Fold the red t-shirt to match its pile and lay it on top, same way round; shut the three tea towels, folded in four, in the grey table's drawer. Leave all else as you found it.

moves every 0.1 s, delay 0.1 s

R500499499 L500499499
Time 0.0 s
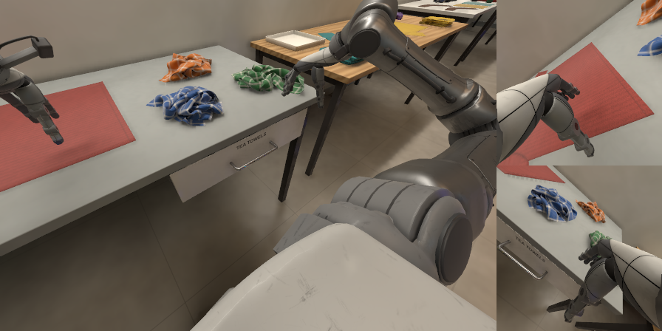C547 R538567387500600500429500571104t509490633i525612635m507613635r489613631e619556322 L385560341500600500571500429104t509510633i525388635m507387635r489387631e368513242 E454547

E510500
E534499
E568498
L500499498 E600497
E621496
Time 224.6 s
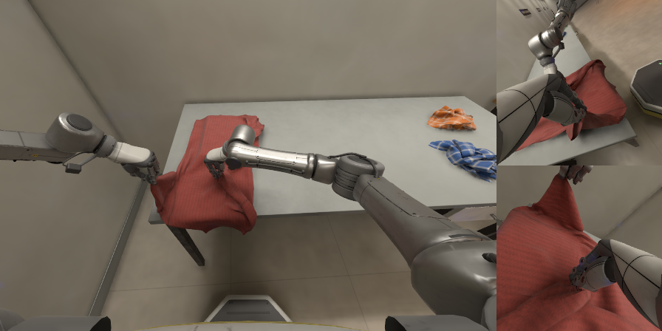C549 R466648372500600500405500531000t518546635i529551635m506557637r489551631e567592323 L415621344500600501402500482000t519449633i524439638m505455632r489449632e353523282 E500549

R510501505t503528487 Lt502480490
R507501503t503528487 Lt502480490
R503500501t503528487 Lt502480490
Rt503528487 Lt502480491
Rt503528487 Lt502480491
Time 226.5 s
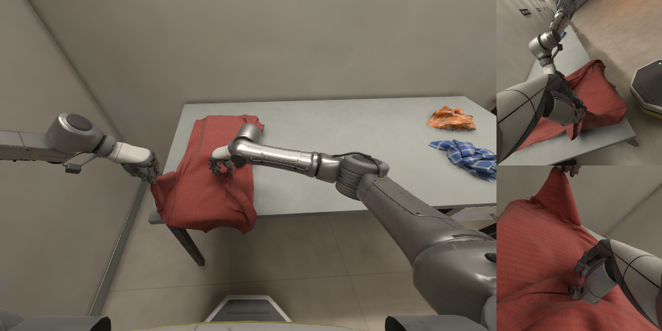C549 R469649375500600500405500531031t515527634i524575635m506574636r489574631e569592323 L415621344500600501402500482000t519449633i524439638m505456632r489449632e353523282 E500549

Rt501515496i500492498m500496498r500496500 Lt502480490
Rt500509498i500495499r500497500 Lt502480490
R501497499t499500500i500499500m500498500r500498500 Lt502480490
R501491499t498495502i500502501m500500501r500498500 Lt502480491
R501485499t498495502r500498500e501490505 Lt502480491
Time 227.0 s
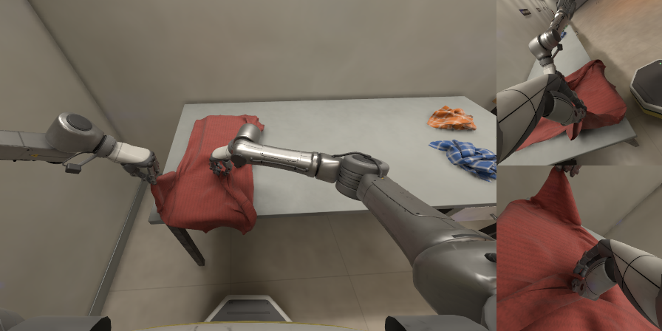C549 R469649374500600500405500531014t517539632i524568634m506570634r489569631e569591323 L415621344500600501402500482000t519449633i524439638m505456632r489449632e353523282 E500549

R501479499t499496502 Lt502480491
R501476499500501501500r500498500 Lt502480490
R503477499501505501500t499494501i500503501m500502501r500506500 Lt502480490
R505479499501508501500t499494500i500504501m500503500r500508500 Lt502480490
R508480500501509501500t499495500 Lt502480490
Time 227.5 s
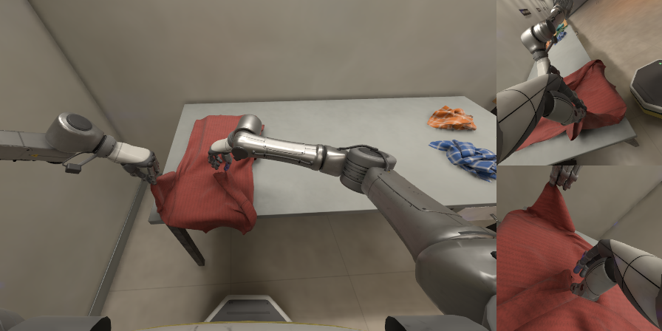C549 R470638375499600501406499535024t515531634i524571635m506572635r489570631e572587325 L415621344500600501402500482000t519449633i524439638m505456632r489449632e353523282 E500549

R511481501501510502500 Lt502480491
R514482501501510502500 Lt502480491
R516482501501509501500 Lt502480491
R519483502500509501500 Lt502480490
R521483502500509501500 Lt502480490
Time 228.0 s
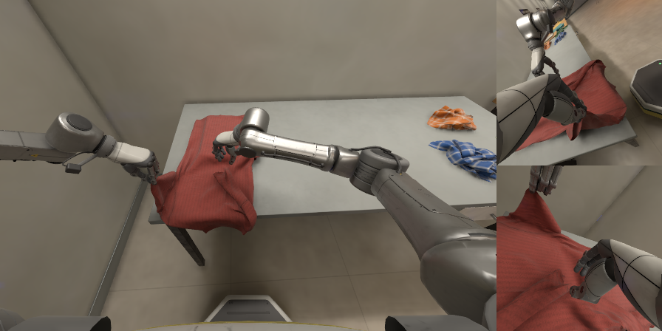C549 R476628376497600503414496551029t515528634i524573636m506574635r489575631e580587323 L415621344500600501402500482000t519449633i524439638m505456632r489449632e353523282 E500549

R524485503501509501500 Lt502480490
R526485504501509501500 Lt502480490
R530487504501510501500 Lt502480490
R532489504501510501500 Lt502480491
R534490504501509501500 Lt502480491
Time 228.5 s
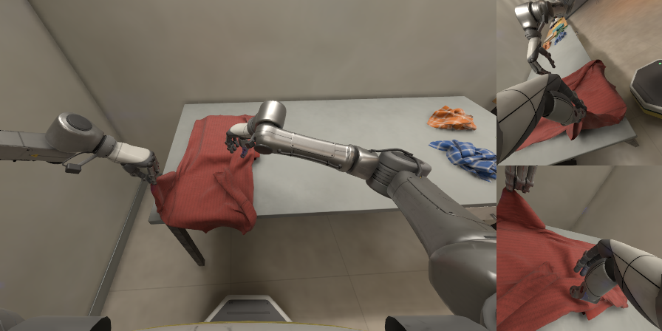C549 R489621378495600505425493566030t515528634i524573636m506574635r489575631e591587319 L415621344500600501402500482000t519449633i524439638m505456632r489449632e353523282 E500549

R536491505501509501500 Lt502480491
R539493506501509501500e526495489 Lt502480490
R538495505500508501500 Lt502480490
R531496504500507501500 Lt502480490
R522498503500505501500 Lt502480490
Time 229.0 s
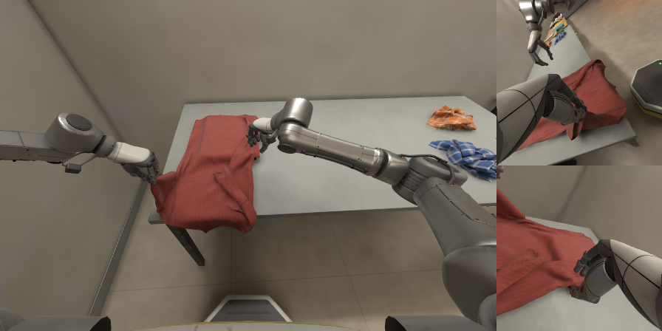C549 R508617381494600507436490577030t515528634i524573636m506574635r489575631e603585313 L414621344500600501402500482000t519449633i524439638m505456632r489449632e353523282 E500549

R512500501 Lt502480491
Lt502480491
Lt502480490
Lt502480490
Lt502480490
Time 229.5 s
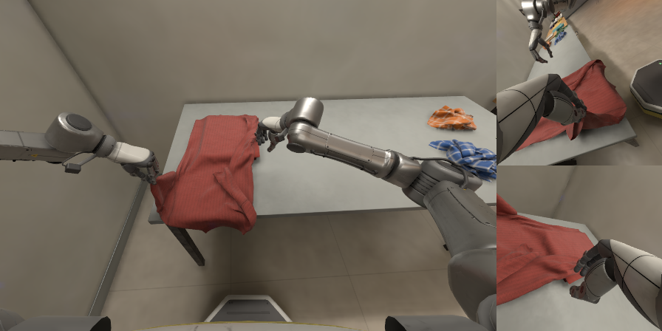C549 R512617382494600508439490579030t515528634i524573636m506574635r489575631e605585311 L414621344500600501402500482000t519449633i524439638m505456632r489449632e353523282 E500549

Lt502480491
Lt502480491
Lt502480490
Lt502480490
Lt502480490
Lt502480490
Lt502480491
Lt502480491
Lt502480491
Lt502480490
Lt502480490
Lt502480490
Lt502480490
Lt502480490
Lt502480490
Lt502480490
Lt502480491
Lt502480491
Lt502480491
Lt502480490
Lt502480490
Lt502480490
Lt502480490
Lt502480490
Lt502480490
Lt502480491
Lt502480491
Lt502480491
Lt502480490
Lt502480490
Lt502480490
R504498501501501500500 L505495499t502480490
R507498504501502500500 L511491500t502480490
R510498507500502500500 L518487501t502480491
R513498509500503500500 L522485501t502480491
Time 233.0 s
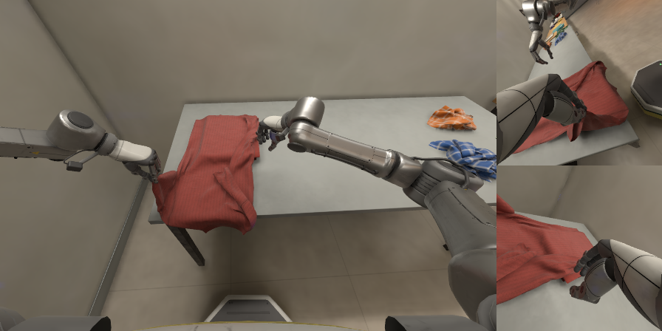C549 R514617383494599508440490579030t515528634i524573636m506574635r489575631e606585311 L417619345500600501402500482000t519449633i524439638m505456632r489449632e353522282 E500549

R514498510500503500500 L524485502t502480491
R514498509500503500500 L524486502t502480490
R513498510500503500500 L524489501t502480490
R512498510500503500500 L524491501t502480490
R512498510500503500500 L524493502t502480490
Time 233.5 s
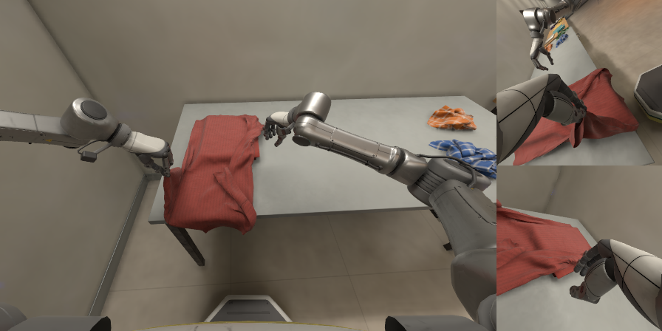C549 R521616390494600508445490583030t515528634i524573636m506574635r489575631e607583311 L431612346500600500402500482000t519449633i524438638m505456632r489449632e358517289 E500549

R512498510501503500500 L524495502t502480491
R512498511501503500500 L524498502500500500500t502480491
R511498511 L525501502500499501500t502480490
R511498511500502500500 L525503503500499502500t502480490
R511498511500503500500 L525505503500499502500t502480490
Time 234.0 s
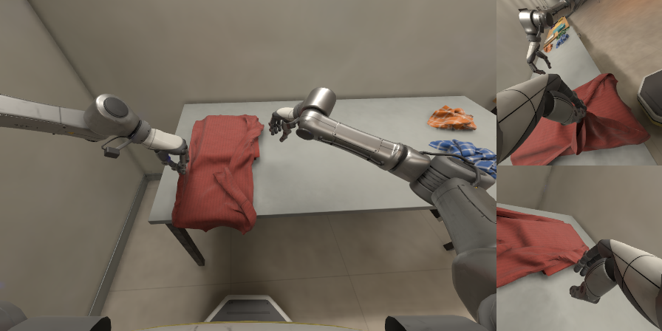C549 R527616396495599509449490585030t515528634i524573636m506574635r489575631e608581311 L443612348498600500402498481000t519449633i524438638m505456632r489449632e365514298 E500549

R511498512500503500500 L525507503500499502500t502480490
R510498512 L525508503500499502500t502480491
R509498512501502500500 L525509503500499502500t502480491
R509497512501503500500 L525510503500499502500t502480490
R509497511 L524512503500498502500t502480490
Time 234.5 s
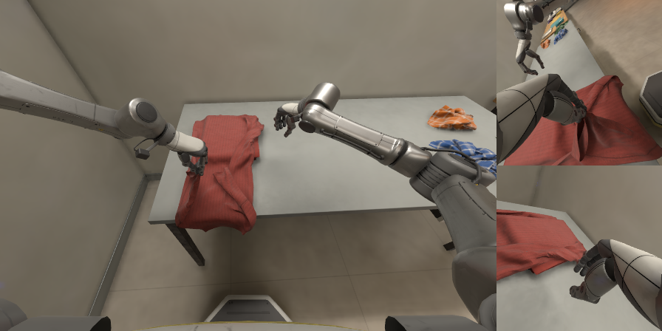C549 R531615402495599509452490587030t515528634i524573636m506574635r489575631e607580312 L455616350494600499402494480000t519449633i524438638m505456632r489449632e375513307 E500549

R509498511500502500500 L523512503500498502500t502480490
R508498510500503500500 L522512502500499503500t502480490
R507498509 L521512502t502480490
R506497509 L520513502500499502500t502480490
R505497508 L519514502500498502500t502480490
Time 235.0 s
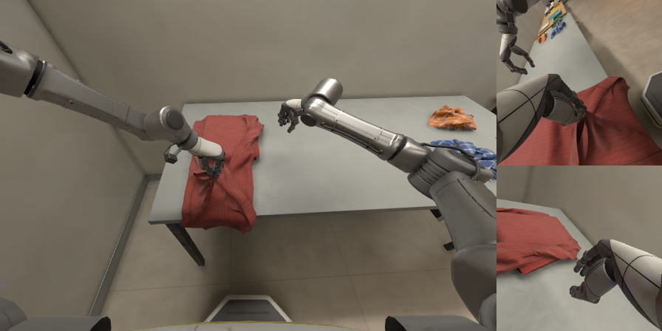C549 R536615408495600509455490589030t515528634i524573636m506574635r489575631e606579313 L466624352490599498403490478000t519449633i524439638m505456632r489449632e388513318 E500549

R505497508 L518515502t502480490
R505498507 L518516502500499501500t502480490
R505498507 L517518501500498501500t502480490
R505498507 L516519501500498501500t502480491
R504497506 L515520501500499501500t502480491
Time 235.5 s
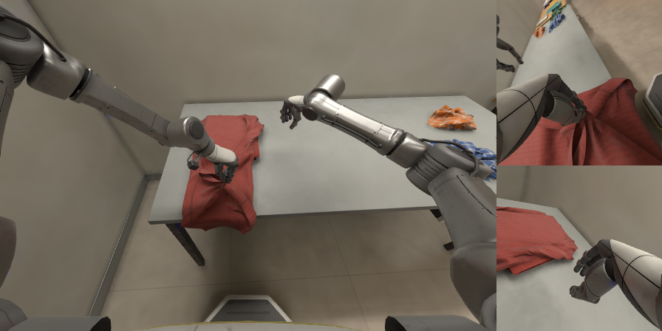C549 R539614413495599509455490589030t515528634i524573636m506574635r489575631e605577315 L477634353487599496404487474000t519449633i524439638m505456632r489449632e403518327 E500549

R503497506 L514520502501499501500t502480491
R502497504 L510517500501499501500t502480490
R502498502 L507512500500499501500t502480490
L504506499t502480490
R500499499 Lt502480490
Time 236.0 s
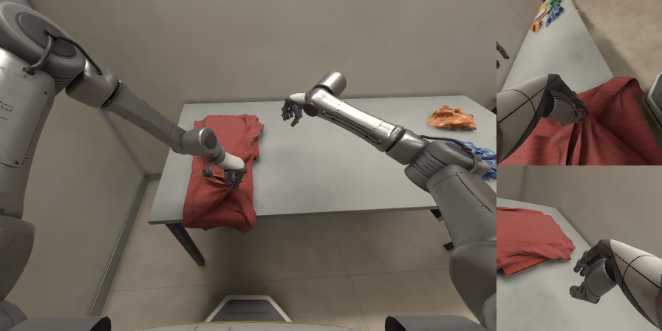C549 R540613416495599509455490589030t515528634i524573636m506574635r489575631e604576316 L482642354485599496405485473000t519449633i524439638m505456632r489449632e411524331 E500549

R499499499 Lt502480490
Lt502480490
Lt502480490
Lt502480490
L499499500t502480490
R499499499 L498499500t502480490
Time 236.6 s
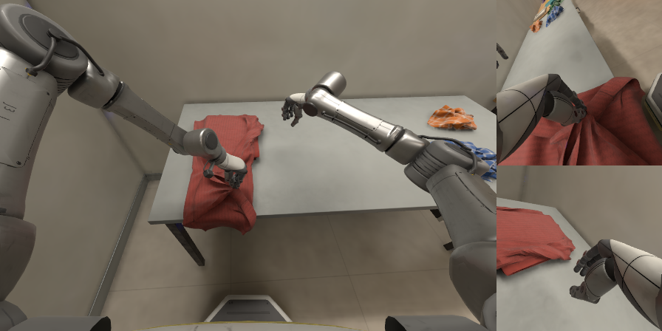C549 R540613416495599509455490589030t515528634i524573636m506574635r489575631e604576316 L482642354485599496405485473000t519449633i524439638m505456631r489449632e411524331 E500549

Lt502480490
Lt502480490
Lt502480490
Lt502480491
Lt502480491
Lt502480490
Lt502480490
Lt502480490
Lt502480490
Lt502480490
Lt502480490
Lt502480491
Lt502480491
Lt502480490
Lt502480490
Lt502480490
Lt502480490
Lt502480491
Lt502480491
Lt502480490
Lt502480490
Lt502480490
Lt502480490
Lt502480490
Lt502480491
Lt502480491
Lt502480491
Lt502480490
Lt502480490
Lt502480490
Lt502480490
Lt502480491
Lt502480491
Lt502480491
Lt502480490
L500500499t502480490
L502501499t502480490
L505502500t502480491
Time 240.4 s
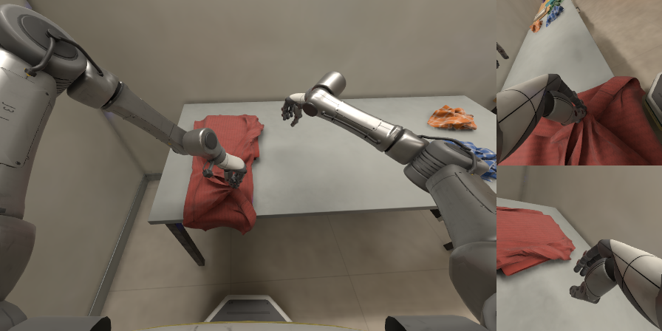C549 R540613416495599509455490589030t515528634i524573636m506574635r489575631e603576316 L482642354485599496405485473000t519449633i524438638m505456632r489449632e411524331 E500549

L509503501500500501500t502480491
R500499499500501500500 L511504502t502480491
L513504502t502480490
L512504502500499501500t502480490
R499498498 L512504501t502480490
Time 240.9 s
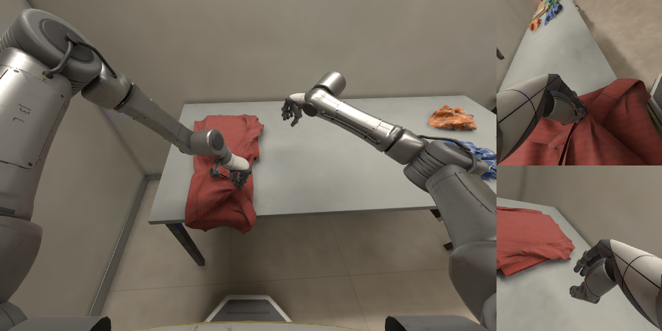C549 R540613416495599509456490589030t515528634i524573636m506574635r489575631e603576316 L487645355484599495405484473000t519449633i524438638m505456632r489449632e418526333 E500549

L511503502t502480490
L509503501t502480490
L506502500500501501500t502480490
R499499499 L503501500t502480490
L501499500501500500500t502480490
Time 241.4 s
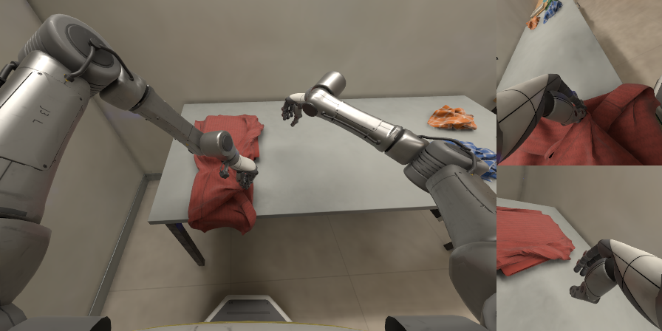C549 R540613416495599509456490589030t515528634i524573636m506574635r489575631e603576316 L491647356483598495405482473000t519449633i524438638m505456632r489449632e423527334 E500549

Lt502480490
Lt502480490
Lt502480490
Lt502481491i497523491r500499500
Lt500490495i498515494m501493502r500494500
Lt498510500i501499498m501479504r500486500
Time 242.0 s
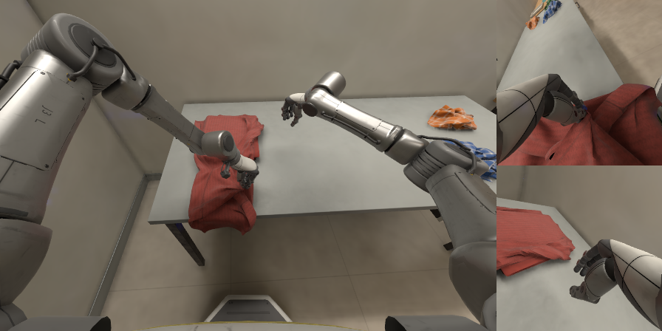C549 R540613416495599509456490589030t515528634i524573636m506574635r489575631e603576316 L492647357483598496405482473000t519449633i524438638m505456632r489448632e423527334 E500549

Lt496523501i501487499m501474505r500482500
Lt496526502i500486498m501474504r500482500
Lm500483501r500489500
Lt499506500i500497499m500489499
Lt500501500m500493499
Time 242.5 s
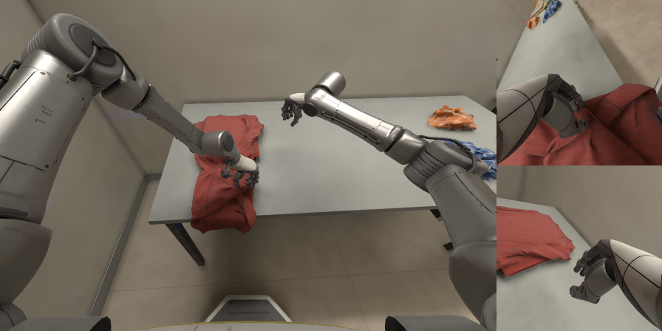C549 R540613416495599509456490589030t515528634i524573636m506574635r489575631e603576316 L492647357483598496405482473031t515473634i525425635m507427636r489426632e423527334 E500549

Lm500499500
Lm500503500
Lm500504500
Lm500503500
hold
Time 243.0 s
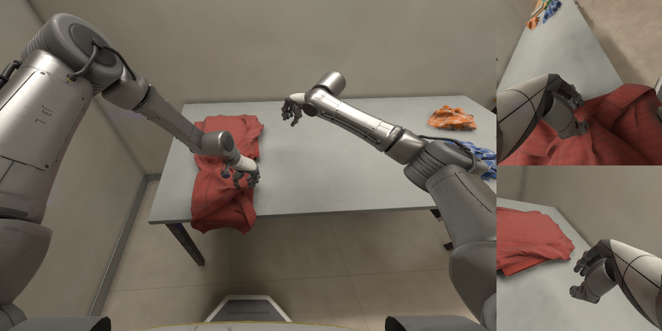C549 R540613416495599509456490589030t515528634i524573636m506574635r489575631e603576316 L492647357483598496405482473033t515474634i525425635m506424635r489425632e423527334 E500549

hold
L499498498
L500492498500500498500
L501484499501500497500
L501476499501500495500
L500472499502499494500
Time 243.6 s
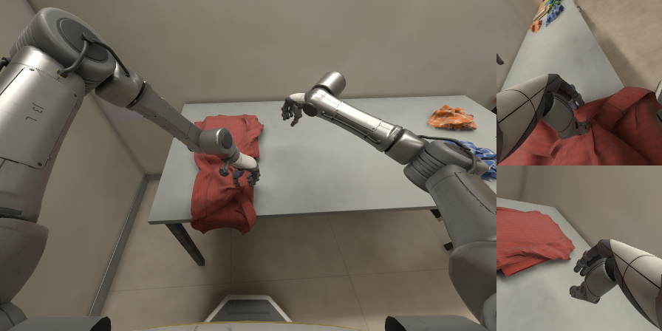C549 R540613416495599509456490589030t515528634i524573636m506574635r489575631e603576316 L493641356487599497405486473033t515474634i525425635m506425635r489425632e419524333 E500549

L496474500501498495500
L493478502501497497500
L488480505500496499500
L483480507500496499500
L479481509500496498500
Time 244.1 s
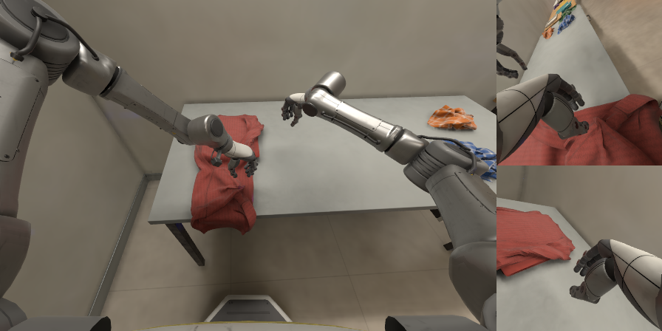C549 R540613416495599509456490589030t515528634i524573636m506574635r489575631e603576316 L488629359492600498406492467033t515474634i525425635m506425635r489425632e410516329 E500549

L475481511501496498500
L471483513501496499500
L469483514501496499500
L468484515500496499500
L466486516500496499500
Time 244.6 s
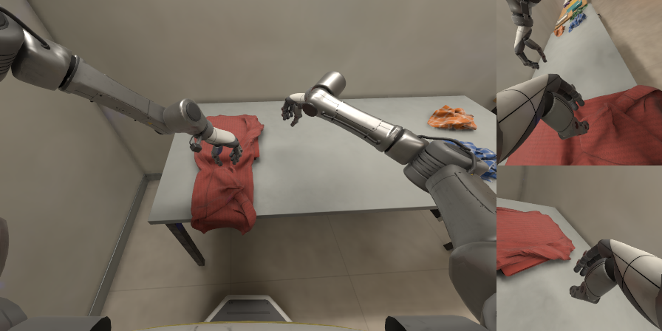C549 R540613416495599509456490589030t515528634i524573636m506574635r489575631e603576316 L475621366495600499408495461033t515474634i525425635m506425635r489425632e399514324 E500549

L465487517501496499500
L465488518501496498500
L465490518501496498500e476512489
L465492517500496499500e479513490
L466494517500496499500e484511492
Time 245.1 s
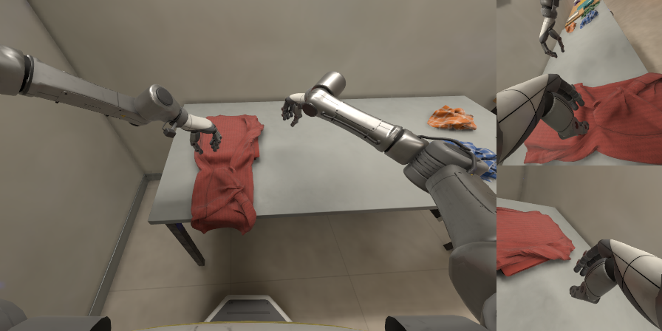C549 R540613416495599509456490589030t515528634i524573636m506574635r489575631e604576316 L457615376498600500411498454033t515474634i525425635m506425635r489425632e385515316 E500549

L468495517501496499500e486511493
L471496517501496499500
L472498516501495499500
L473499516501494499500
L473499516502493499500
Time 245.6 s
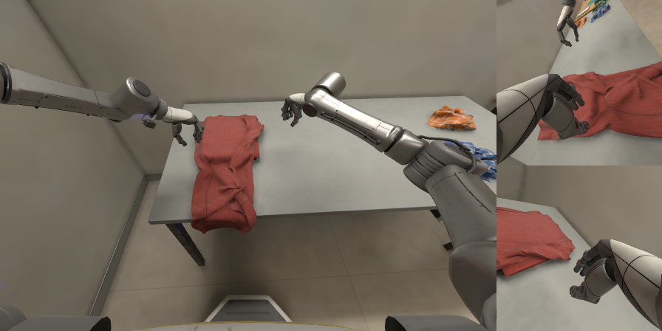C549 R540614416495599509456490589030t515528634i524573636m506574635r489575631e604576316 L439613386501600501416501446033t515474634i525425635m506425635r489425632e375521311 E500549

L473499516501493499500
L473499517501493499500
L473499518502493499500
L474499517502494499500
L479499513501495499500
